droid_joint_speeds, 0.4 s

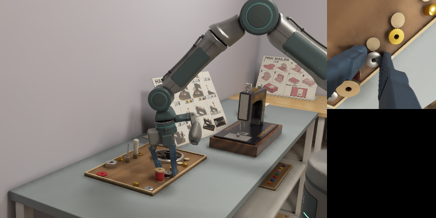R joints 5 48 92 -3 51 -101, 585 -61 28, -19 -2 -98, -97 -13 19, 25. Torso joints 167. Base. Camera 498 1157 521, 10 -97 -23, -99 -11 5

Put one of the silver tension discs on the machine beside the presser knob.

[0.00, -0.01, 0.00, 0.00, 0.01, 0.00, 0.76, 0.000, 0.000, 0.000, 0.000]
